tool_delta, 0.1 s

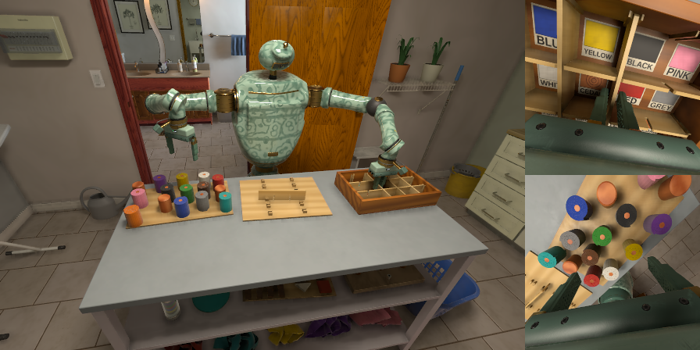R -308 460 880, 0 100 1, -90 -1 43, 110. L 539 625 913, 0 100 0, -98 0 -20, 16. Base. Camera 1492, 1 53 85, 100 -2 0

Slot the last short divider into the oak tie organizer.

R500500500 L499500499 B500500500
